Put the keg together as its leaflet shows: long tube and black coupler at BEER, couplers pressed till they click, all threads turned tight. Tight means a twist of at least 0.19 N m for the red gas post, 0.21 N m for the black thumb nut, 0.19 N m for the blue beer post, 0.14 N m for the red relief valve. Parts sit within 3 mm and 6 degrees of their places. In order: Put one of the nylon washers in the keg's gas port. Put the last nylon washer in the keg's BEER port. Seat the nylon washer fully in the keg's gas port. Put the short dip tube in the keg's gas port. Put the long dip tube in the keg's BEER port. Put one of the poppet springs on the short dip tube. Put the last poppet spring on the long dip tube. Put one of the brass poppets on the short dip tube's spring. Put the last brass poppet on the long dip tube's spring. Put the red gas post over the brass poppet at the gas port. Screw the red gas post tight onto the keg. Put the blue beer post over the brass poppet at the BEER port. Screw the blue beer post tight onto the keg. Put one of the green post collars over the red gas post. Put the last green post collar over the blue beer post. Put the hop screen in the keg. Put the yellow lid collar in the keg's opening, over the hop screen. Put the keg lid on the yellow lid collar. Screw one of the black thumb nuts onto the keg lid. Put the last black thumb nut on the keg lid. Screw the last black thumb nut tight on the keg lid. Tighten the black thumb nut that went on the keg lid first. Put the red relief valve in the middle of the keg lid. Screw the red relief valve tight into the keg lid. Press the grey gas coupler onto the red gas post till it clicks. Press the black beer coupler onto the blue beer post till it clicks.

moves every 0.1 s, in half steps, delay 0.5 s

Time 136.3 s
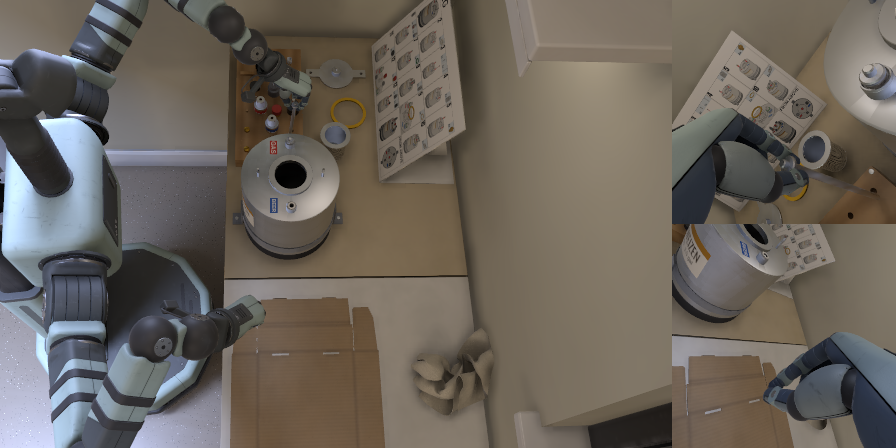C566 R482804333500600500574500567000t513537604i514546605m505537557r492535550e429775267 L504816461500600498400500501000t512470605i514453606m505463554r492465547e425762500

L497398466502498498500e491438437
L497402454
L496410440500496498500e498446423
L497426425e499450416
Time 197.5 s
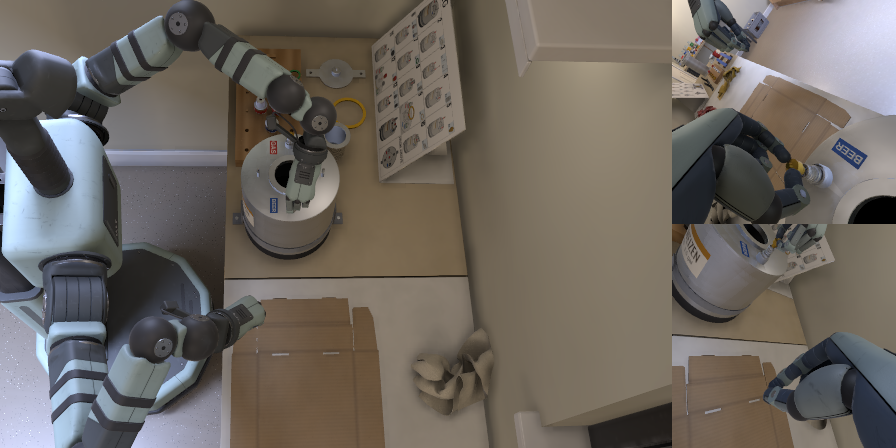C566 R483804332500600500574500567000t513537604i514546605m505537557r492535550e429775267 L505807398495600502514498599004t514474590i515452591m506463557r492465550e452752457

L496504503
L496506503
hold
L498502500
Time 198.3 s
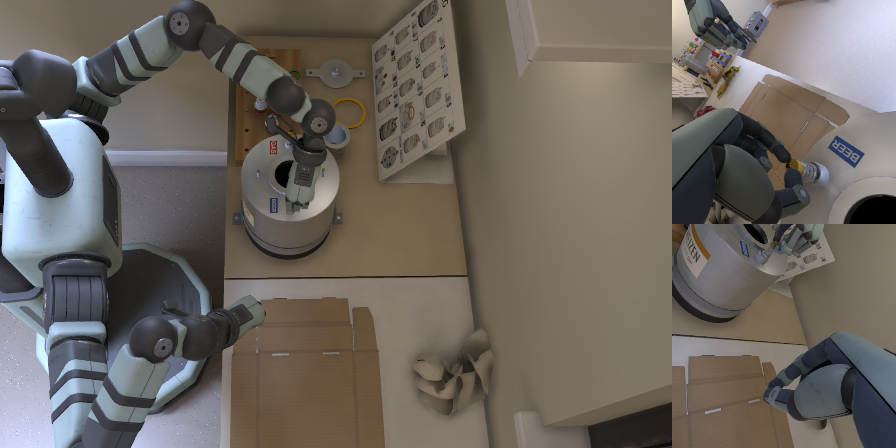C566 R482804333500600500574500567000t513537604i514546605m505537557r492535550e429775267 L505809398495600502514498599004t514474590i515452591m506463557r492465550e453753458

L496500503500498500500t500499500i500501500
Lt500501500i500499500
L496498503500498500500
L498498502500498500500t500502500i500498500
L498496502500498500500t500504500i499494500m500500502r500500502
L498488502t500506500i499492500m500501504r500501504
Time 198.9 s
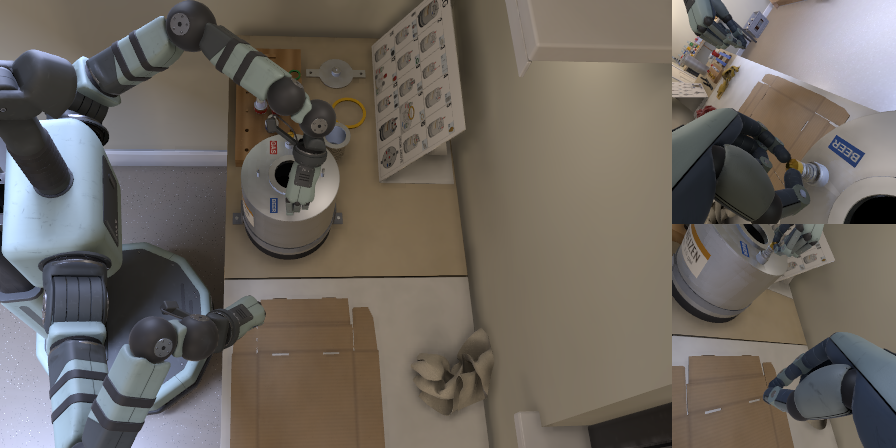C566 R482804332500600500574500567000t513537604i514546605m505537557r492535550e429775267 L505809398496600502514498599004t514474590i515452591m506463557r492465550e453753458

L496474501t500504500i499493500m500501504
L496468501m500500503r500500503
L496468501
L498480502m500500501
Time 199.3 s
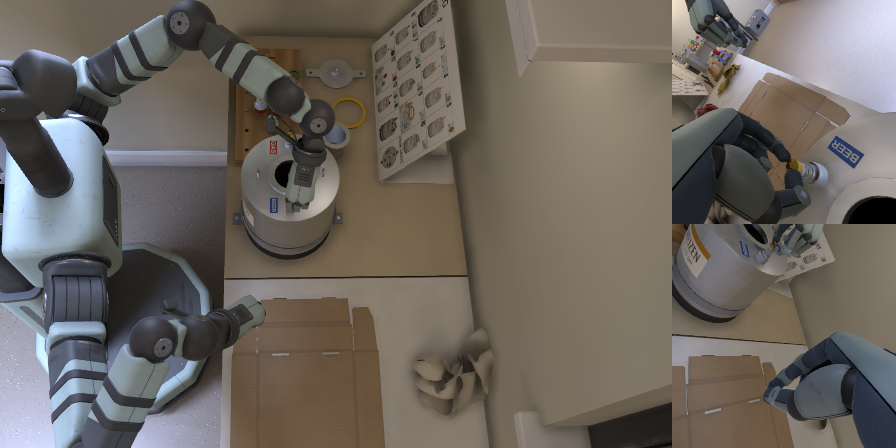C566 R482804333500600500574500567000t513537604i514546605m505537557r492535550e429775267 L505809398495600502512498599006t514475590i515450591m506463557r492465550e453753458

L498492502r500500501
hold
hold
hold
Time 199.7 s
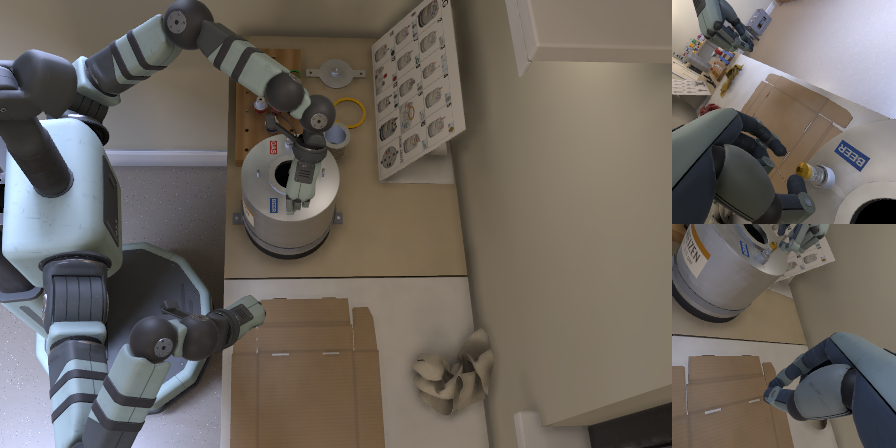C566 R482804332500600500574500567000t513537604i514546605m505537557r492535550e429775267 L505804398495600502512498599014t514479590i514443591m506463561r492466554e451750457

Lt500502504i500496505m499500504
Lt500510511i500487512m499496520
Lt499521514i501476513m498478536
Lt500526509i503474507m499458537
Lt499521503i505485502m500452524
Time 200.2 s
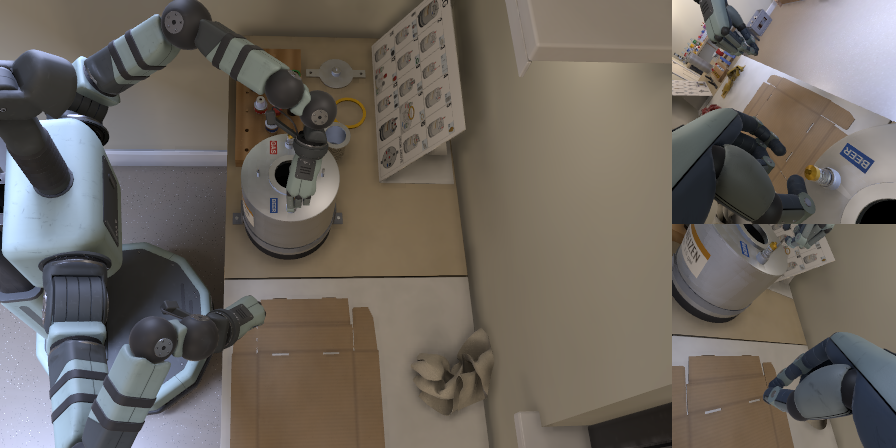C566 R483804333500600500574500567000t513537604i514546605m505537557r492535550e429775267 L505802398495600502512498599014t514479590i514442591m506464562r492466555e451750457

Lt499512499i505492499m502468507
Lm502483500
hold
L497496505t500498501i501502501m501502500
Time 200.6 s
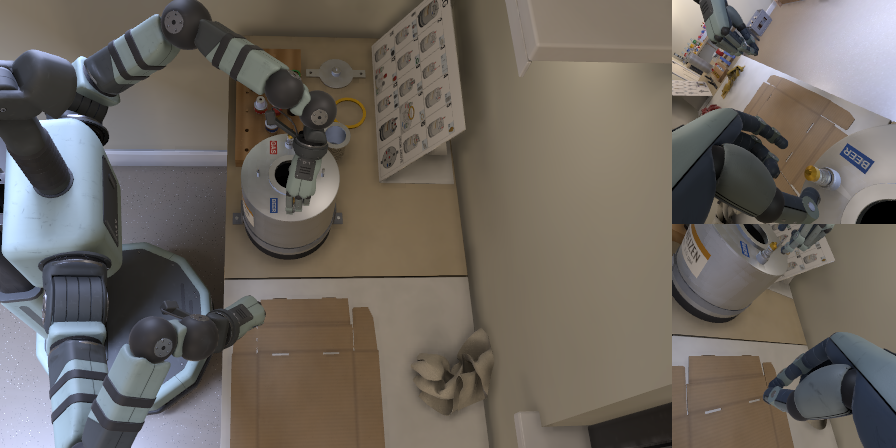C566 R482804332500600500574500567000t513537604i514546605m505537557r492535550e429775267 L505802398495600502512498599043t514494603i514423605m503454590r492466555e451750457

L493480516t500494501i500506501m500508500
L490466533t500491501i500509501m500511500
L484466559500500498500t500489501i500510500m500505500
L479474584i500503499m500505500
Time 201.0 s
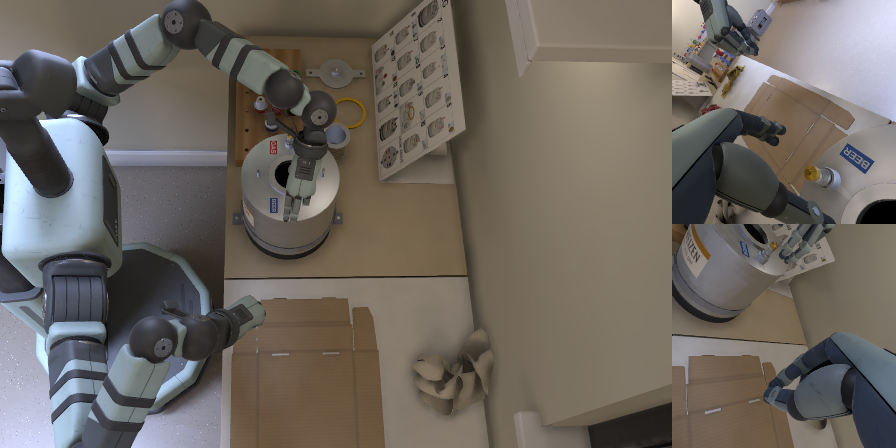C566 R482804332500600500574500567000t513537604i514546605m505537557r492535550e429775267 L505802398495600502512498599081t513510603i520411605m505412605r492466555e451750457

L475484597t500497500m500501500
L474492601t500503500i500501500m500504500r500500499
L474502601498500498500t499508498m500501500r499500500
L476512599t500503499
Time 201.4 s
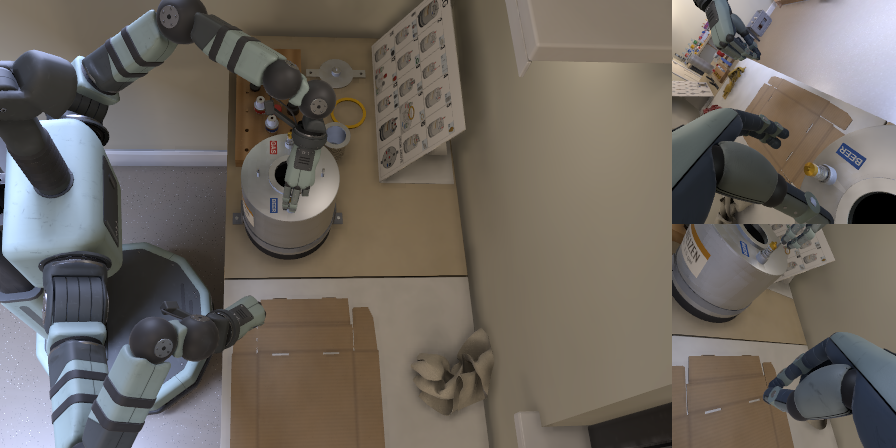C566 R483804332500600500574500567000t513537604i514546605m505537557r492535550e429775267 L504797405496600502512498599069t513503604i520421606m505421605r492466555e447747461

L475524597t500499499r500500501
L476532593500502500500e475508538
L477542588t500496500e481514535
L479552586500500498500i500502500m500502500r500500499
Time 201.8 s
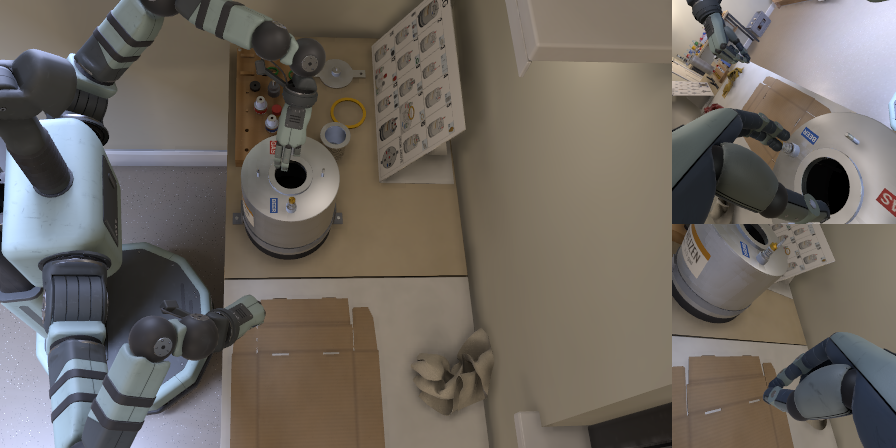C566 R482804333500600500574500567000t513537604i514546605m505537557r492535550e429775267 L499795426497600501511499599066t513502605i520423605m505424605r492466555e438744473

L480560582500500498500t500493501i500504500m500504500r500500497
L479566576t500499500i500499500m500499500r500501500
L482570571500502498500i500498500m500498500r500500501
L483572567
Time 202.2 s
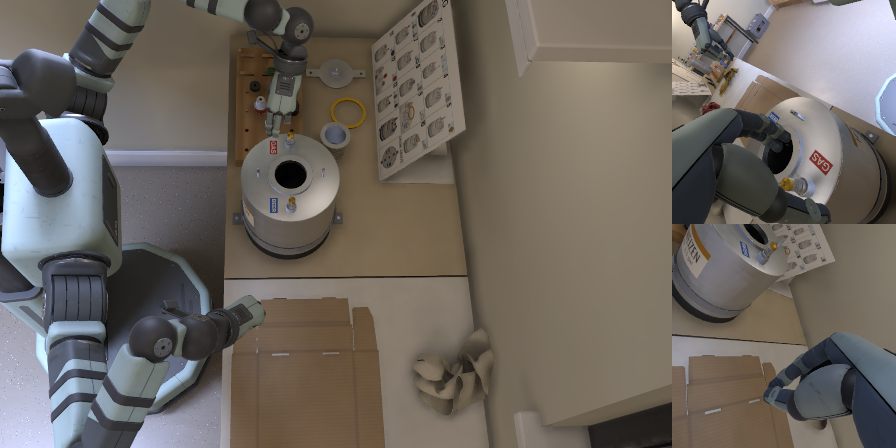C566 R482804333500600500574500567000t513537604i514546605m505537557r492535550e429775266 L494803447497600501512500599064t513500605i520424605m505424605r492466556e431746483

L483574567
L483574567500500498500
L483574567
L483572565
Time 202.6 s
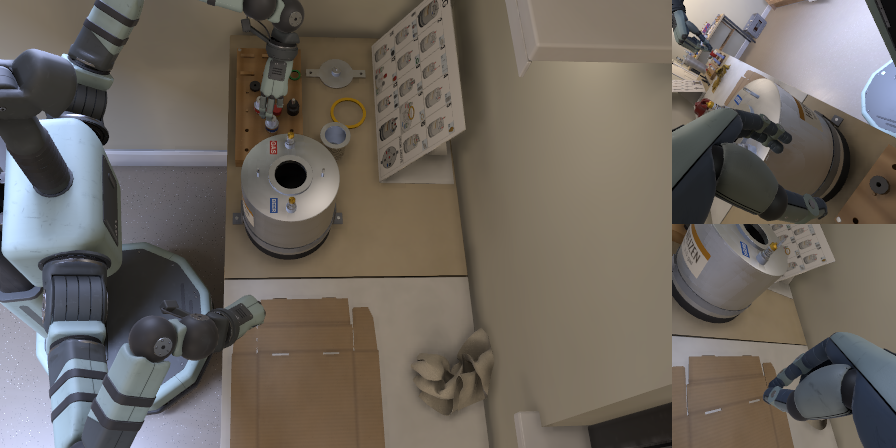C566 R482804333500600500574500567000t513537604i514546605m505537557r492535550e429775267 L490815462498600500512500599059t513496605i520425605m505425605r492467555e428749488

L484568559
L487562548500500498500
L492552530
L495538515
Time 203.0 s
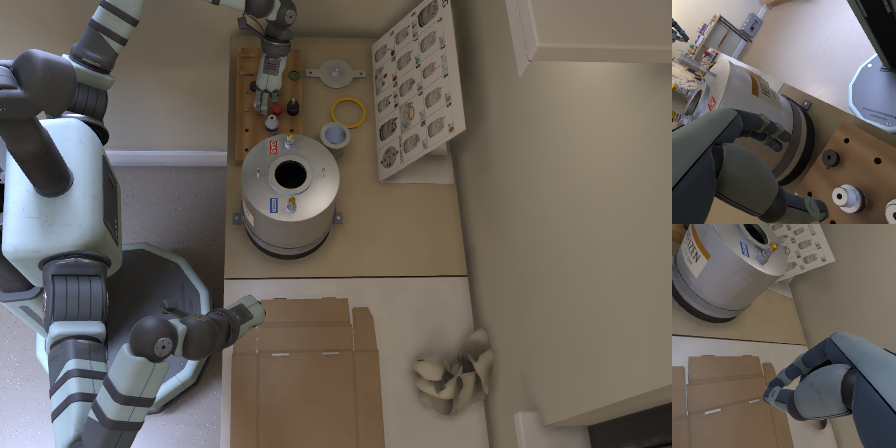C566 R482804333500600500574500567000t513537604i514546605m505537557r492535550e429775267 L487832477499600500513500599062t513498605i520424605m505424605r492466556e428754493

L497520505500500500500
hold
hold
hold
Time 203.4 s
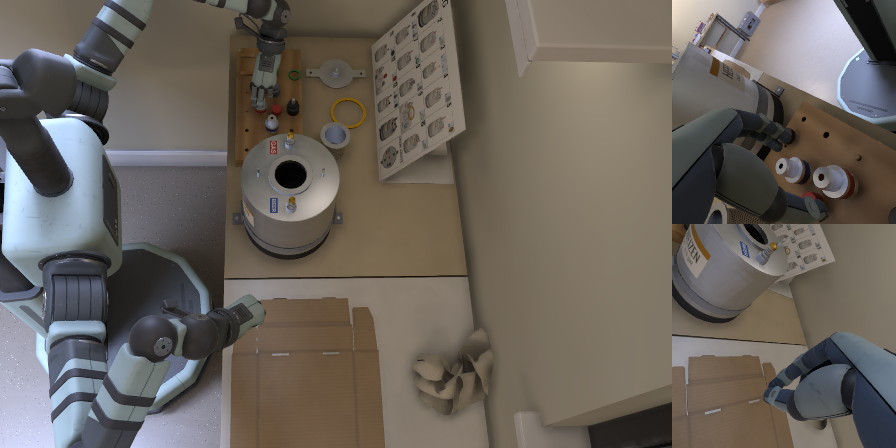C566 R482804333500600500574501567000t513537604i514546605m505537557r492535550e429775267 L484848489500600500513500599062t513498605i520424605m505424605r492466556e431763497

hold
hold
hold
L500498498
hold
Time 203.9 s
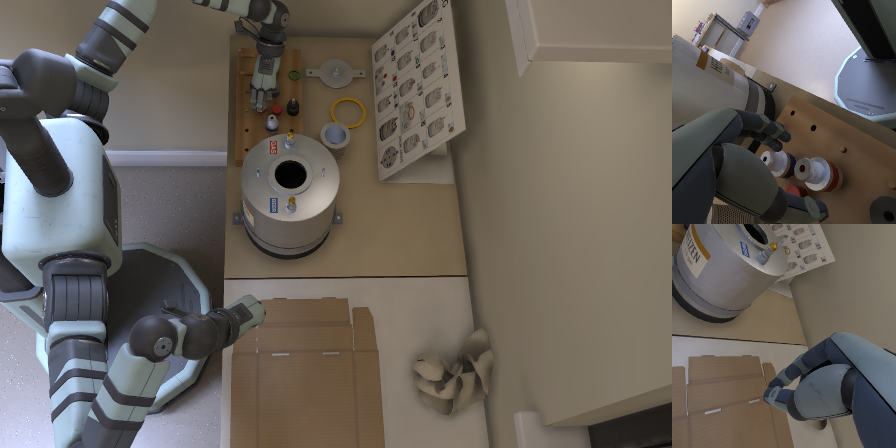C566 R482804333500600500574500567000t513537604i514546605m505537557r492535550e429775267 L483851490500600500513500599062t513498605i520424605m505424605r492466556e432764497

L498500498
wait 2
L498510498i500501500m500502500
L495522497t500496500i500505500m500505500
L495528497
L498530498t500496500i500505500m500505500
L498530500t500496500i500505500m500505500
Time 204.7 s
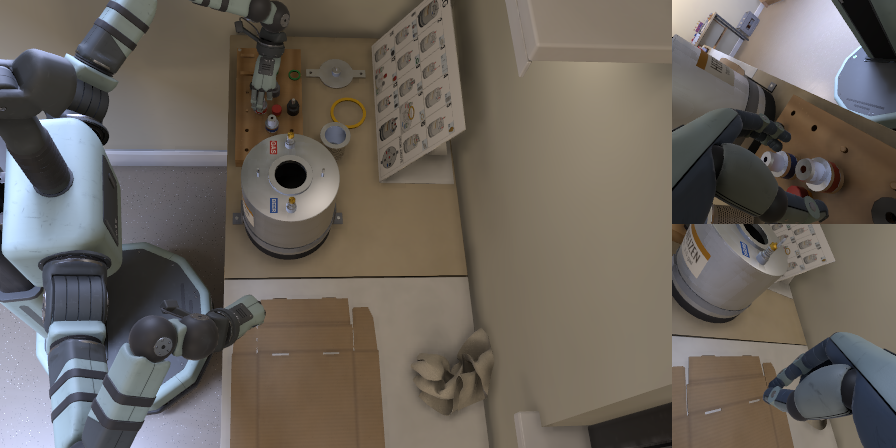C566 R482804333500600500574501567000t513537604i514546605m505537557r492535550e429775267 L483851489500600500513500599062t513498605i520424605m505424605r492466556e432764497

L498526498t500496500i500505500m500505500
L498520498t500496500i500505500m500505500
L498514500t500496500i500505500m500505500
L498506500500502498500t500496500i500505500m500505500
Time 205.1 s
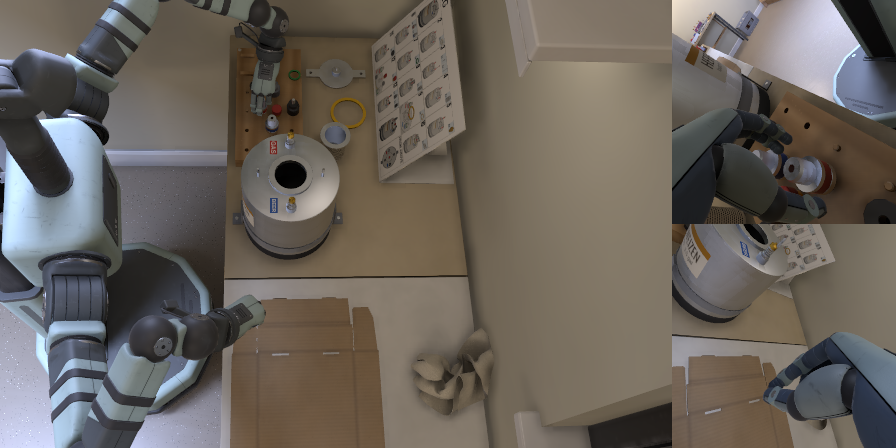C566 R482804333500600500574500567000t513537604i514546605m505537557r492535550e429775267 L483857489500600500513500599054t513494605i520428605m505428605r492466556e433768498

Lt500496500i500505500m500505500
L498500498500502500500t500496500i500505500m500505500
Lt500496500i500505500m500505500
L498498500500502500500t500495500i500505500m500505500
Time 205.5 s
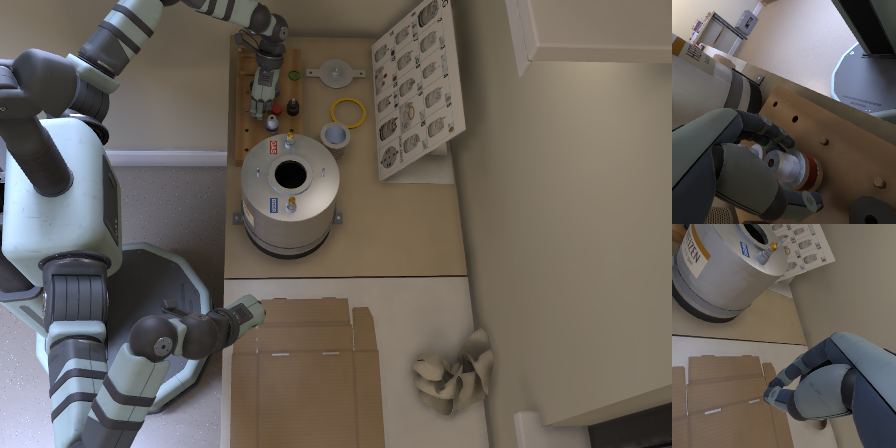C566 R482804333500600500574501567000t513537604i514546605m505537557r492535550e429775267 L483862489500600500513500599043t513490605i520434605m505435605r492466556e434770498

L498498500500502500500t500495500i500505500m500505500
L498498500500502500500t500499500i500505500m500501500
L498498500500502500500t500496499i500502499m500502499
Lt500490498i500503499m500504498r500500498
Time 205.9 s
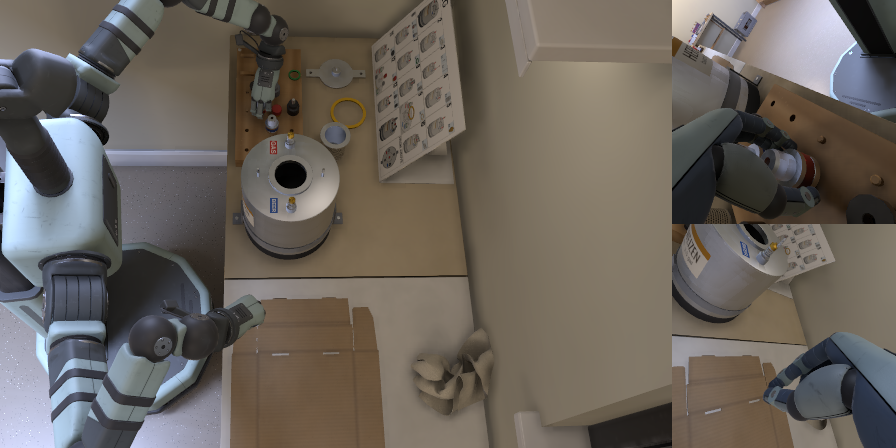C566 R482804333500600500574500567000t513537604i514546605m505537557r492535550e429775267 L483862489500600500515500599034t513486605i520440605m505440605r492466556e434771498

Lt501484496i499505498m500506497
Lt501484496i499507498r500500497
Li499508498m500508498
L498496498t501486497r500500498
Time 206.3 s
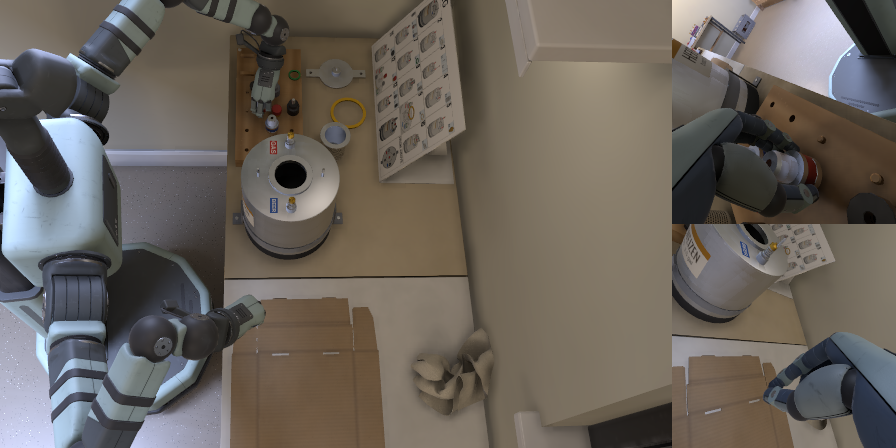C566 R482804333500600500574500567000t513537604i514546605m505537557r492535550e429775267 L483862489500600500516500599029t513485605i520444606m505443606r492466556e435771497

L500478498r500500498e496494501
L501458494500498500500r500500498e488484502
L506438480500480500500
L511426465502458500500t501485497r500500498
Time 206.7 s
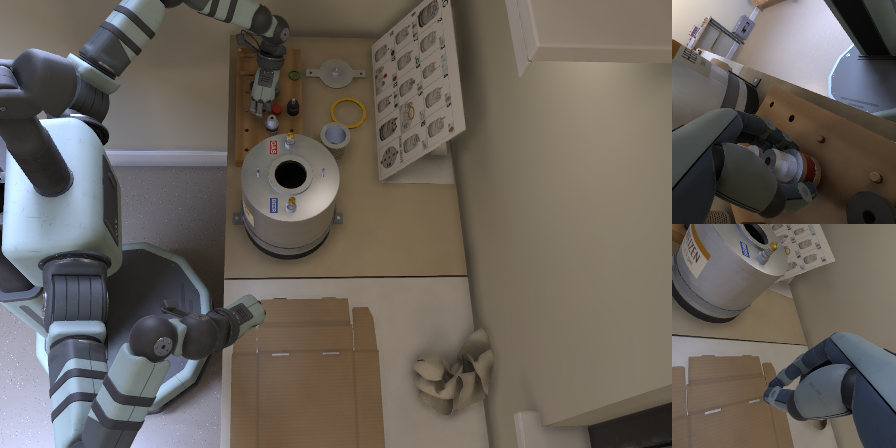C566 R482804333500600500574501567000t513537604i514546605m505537557r492535550e429775267 L483862489500600500516500599027t513482604i520443605m505443605r492466553e435771497

L513424456502440500500
L513428456500432500500
L514434458500428500500r500499498
L514438458500428500500
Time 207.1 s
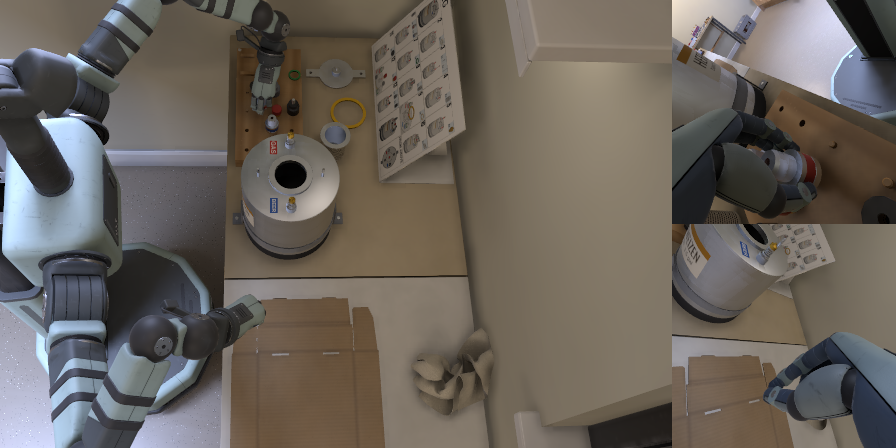C566 R483804333500600500574501567000t513537604i514546605m505537557r492535550e429775266 L484854487500600500510500599027t513483604i520444605m506443605r492466551e431767498

L512440461500428500500
L513442463500428500500
L513442463500426500500r500499499e483486497
L511444463500426500500e496474489
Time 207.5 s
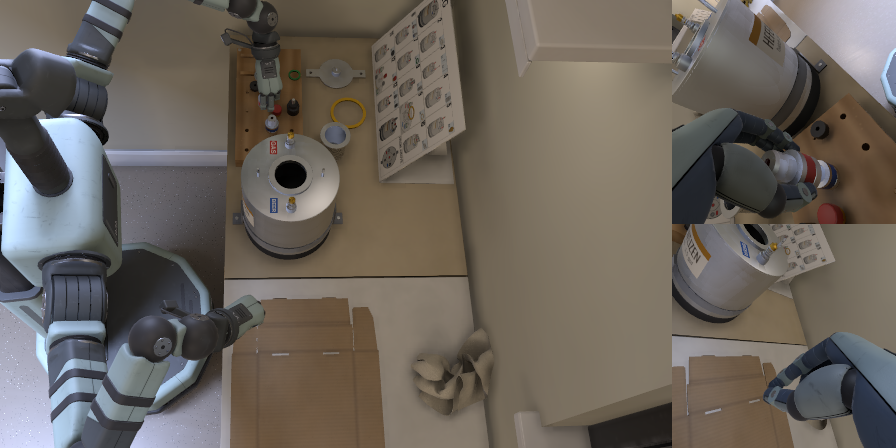C566 R482804333500600500574500567000t513537604i514546605m505537557r492535550e429775266 L487839478500600500462500593027t513483604i520444605m506443605r492466549e416765505

L511446463502426500500
L513444465502426500500
L513444465500426500500
L513444463500426500500
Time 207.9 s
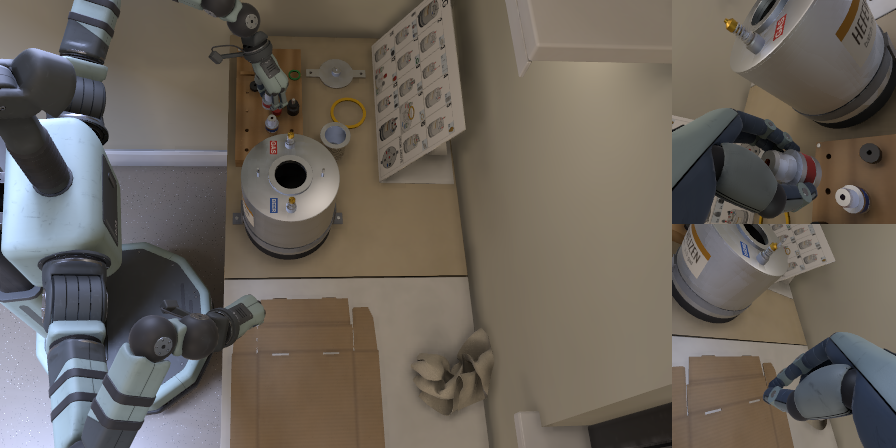C566 R482804333500600500574501567000t513537604i514546605m505537557r492535550e429775267 L491826470500600500419500559027t513483604i520444605m506443605r492465547e408764507

L512444461500426498500
L516444458500426498500
L519444453500426500500e554440378
L521448445500426500500e556454366
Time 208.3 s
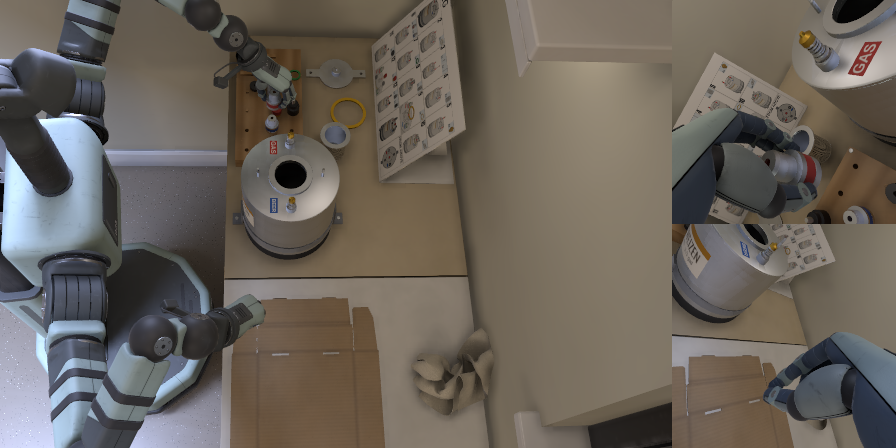C566 R482804333500600500574501567000t513537604i514546605m505537557r492535550e429775267 L493815463500600501401500515027t513483604i520444605m506443605r492464547e410755501

L523466436500430500500e552464346
L525486432502438498500e543480342
L516506448502460498500e533500391
L506522472e523510452
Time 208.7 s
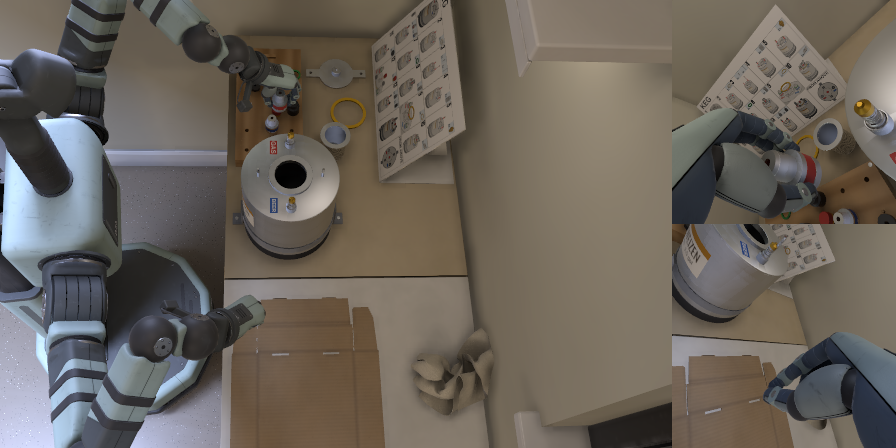C566 R482804333500600500574501567000t513537604i514546605m505537557r492535550e429775267 L498801452500600500411500455027t513483604i520444605m506443605r492464547e422734475

L501518496
L499506504
L498500502500500500500t502485497
L498498498
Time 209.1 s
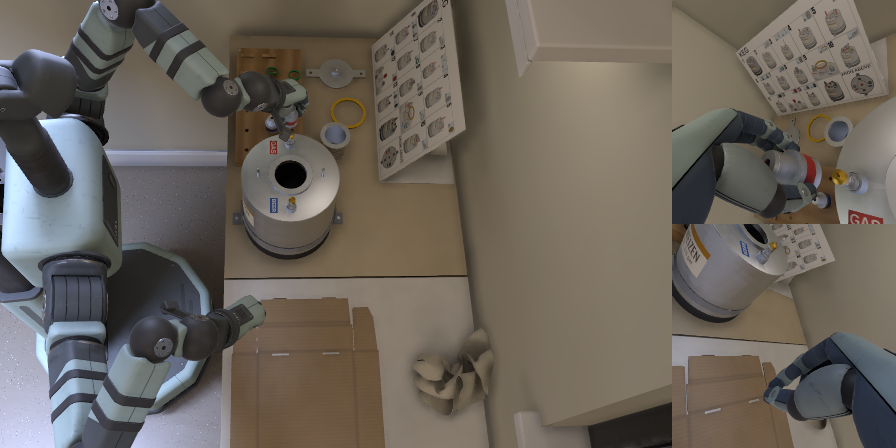C566 R483804332500600500574500567000t513537604i514546605m505537557r492535550e429775267 L503797439500600501436500423027t513483604i520444605m506443605r492464547e429729450

hold
hold
hold
hold
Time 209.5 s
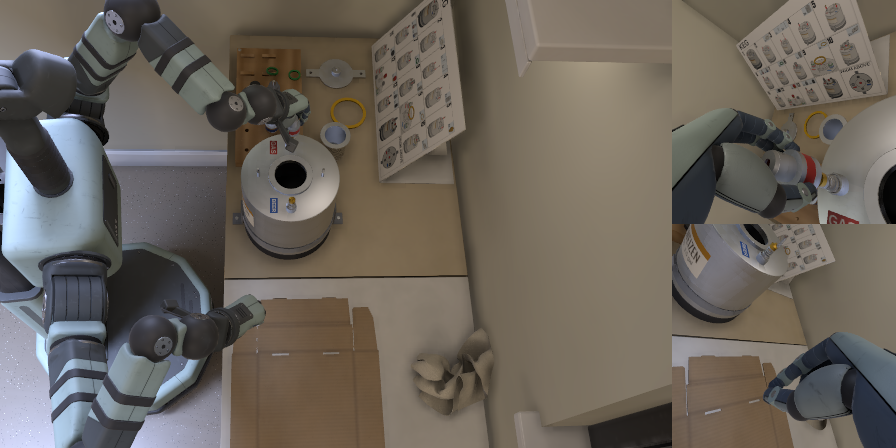C566 R482804333500600499574501567000t513537604i514546605m505537557r492535550e429774267 L503800437500600500439500421027t513483604i520444605m506443605r492464547e432730444

hold
hold
hold
L496498503
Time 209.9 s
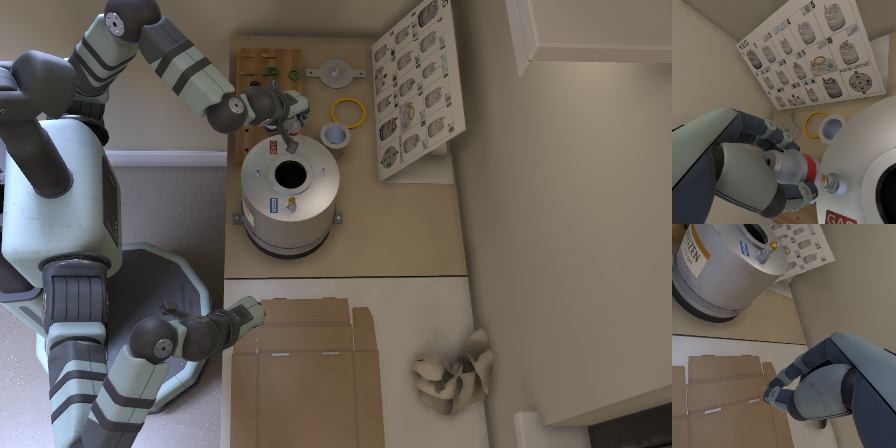C566 R483804332500600500574500567000t513537604i514546605m505537557r492535550e429775267 L504800437500600501439500421027t514483604i520444605m506444605r492464547e432731444

hold
hold
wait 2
L496500501
L496502499502500500500e499498486
